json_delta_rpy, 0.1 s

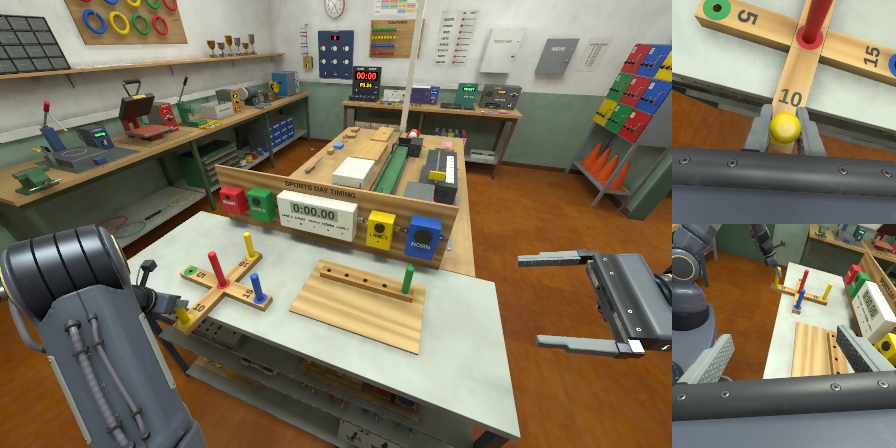R 344 -227 430, 14 93 -35, 95 -3 30, 110. L 438 559 104, 58 0 -81, 0 -100 0, 24. Base. Camera 58 16 734, 80 15 -59, 18 -98 0

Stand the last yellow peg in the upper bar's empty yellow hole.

{"left": {"grip": 0.43}}
